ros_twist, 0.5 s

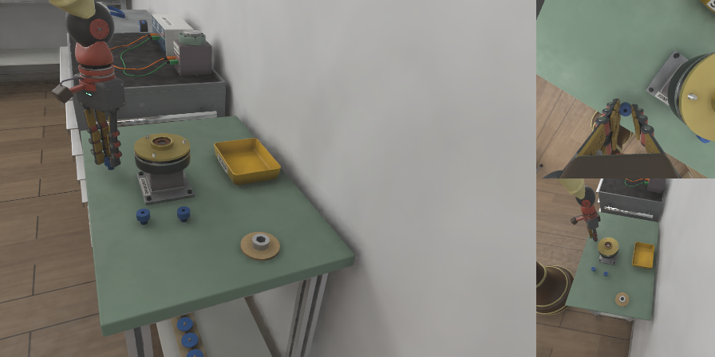R 512 300 52, -1 0 -100, 74 -67 -1, 22. Camera 662 -508 507, 22 81 -54, 97 -21 9

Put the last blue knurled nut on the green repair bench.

twist: {linear: {x: -0.001, y: -0.001, z: -0.031}, angular: {x: -0.01, y: 0.00, z: -0.16}}
gripper: {position: 0.000}
